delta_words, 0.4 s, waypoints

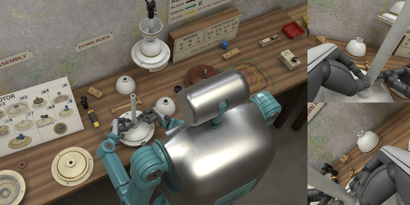R -58 1501 864, -97 20 -13, -8 23 97, 0, tips 21 43 80, 19 39 121, 6 44 75. L -94 1498 828, 76 49 44, 51 -1 -86, 0, tips 19 -38 124, 16 -56 125, 7 -45 63. Base. Camera 2452, 1 84 53, 100 -1 0

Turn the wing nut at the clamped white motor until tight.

R left 1 up 5t500501500i498514505m500500500 L down 1 away 1 tipaway 0t498471486i506530483m500500500 B500499500
